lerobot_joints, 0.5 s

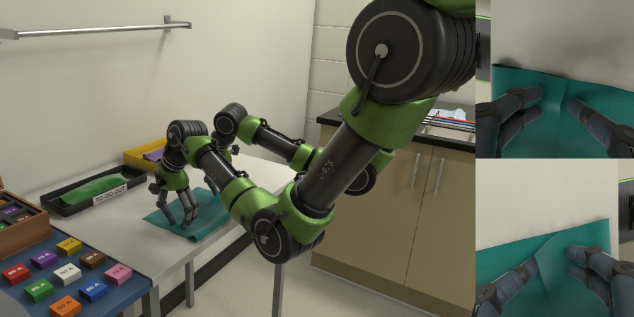R joints -13 21 90 -10 -83 -163, 602 -110 22, -18 0 -98, -98 9 17, 27, tips 0 -22 145, 12 22 146, -12 21 147. L joints -17 23 88 -12 -83 -160, 603 76 22, -17 0 -98, 98 8 -17, 26, tips 0 22 145, 12 -21 147, -12 -21 147. Torso joints 610. Base. Camera -16 733 549, 52 -77 -37, -82 -57 2
{"right_j1.pos": -13.5, "right_j2.pos": 21.1, "right_j3.pos": 90.3, "right_j4.pos": -10.0, "right_j5.pos": -82.9, "right_j6.pos": -163.0, "right_grip.pos": 21, "right_thumb_x.pos": 0.0, "right_thumb_y.pos": -22.3, "right_thumb_z.pos": 145.4, "right_index_x.pos": 11.5, "right_index_y.pos": 21.5, "right_index_z.pos": 146.3, "right_middle_x.pos": -11.5, "right_middle_y.pos": 21.4, "right_middle_z.pos": 146.5, "left_j1.pos": -17.2, "left_j2.pos": 22.5, "left_j3.pos": 88.3, "left_j4.pos": -11.6, "left_j5.pos": -82.7, "left_j6.pos": -160.1, "left_grip.pos": 21, "left_thumb_x.pos": 0.0, "left_thumb_y.pos": 22.3, "left_thumb_z.pos": 145.5, "left_index_x.pos": 11.5, "left_index_y.pos": -21.5, "left_index_z.pos": 146.5, "left_middle_x.pos": -11.5, "left_middle_y.pos": -20.9, "left_middle_z.pos": 146.6, "t1.pos": 609.8, "forward.pos": 0.0, "left.pos": 0.0, "turn_left.pos": 0.0}

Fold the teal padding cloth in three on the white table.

{"right_j1.pos": -13.6, "right_j2.pos": 20.2, "right_j3.pos": 94.4, "right_j4.pos": -11.0, "right_j5.pos": -81.1, "right_j6.pos": -162.9, "right_grip.pos": 28, "right_thumb_x.pos": 0.0, "right_thumb_y.pos": -27.6, "right_thumb_z.pos": 145.4, "right_index_x.pos": 11.5, "right_index_y.pos": 26.5, "right_index_z.pos": 146.4, "right_middle_x.pos": -11.5, "right_middle_y.pos": 26.4, "right_middle_z.pos": 146.6, "left_j1.pos": -17.3, "left_j2.pos": 21.7, "left_j3.pos": 92.3, "left_j4.pos": -12.6, "left_j5.pos": -81.0, "left_j6.pos": -160.0, "left_grip.pos": 28, "left_thumb_x.pos": 0.0, "left_thumb_y.pos": 27.5, "left_thumb_z.pos": 145.5, "left_index_x.pos": 11.5, "left_index_y.pos": -26.4, "left_index_z.pos": 146.5, "left_middle_x.pos": -11.5, "left_middle_y.pos": -25.8, "left_middle_z.pos": 146.6, "t1.pos": 609.8, "forward.pos": 0.0, "left.pos": 0.0, "turn_left.pos": 0.0}
